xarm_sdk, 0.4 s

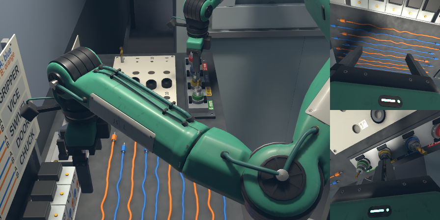R 379 -331 971, 0 0 -100, -25 -97 0, 7. L 619 296 1117, 0 0 -100, 0 -100 0, 110. Base. Camera 456 890 1676, 2 -81 -59, -100 -1 -2
right.set_servo_cartesian([379.1, -331.2, 970.7, 180.0, -0.1, -14.5])
right.set_gripper_position(54)
left.set_servo_cartesian([619.0, 295.8, 1117.4, 180.0, 0.1, 0.0])
left.set_gripper_position(850)
base.move(0.0, 0.0, 0.0)

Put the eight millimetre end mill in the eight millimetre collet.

right.set_servo_cartesian([379.3, -331.3, 960.6, 180.0, -0.2, -14.5])
right.set_gripper_position(0)
left.set_servo_cartesian([618.8, 295.9, 1117.5, 180.0, 0.1, 0.0])
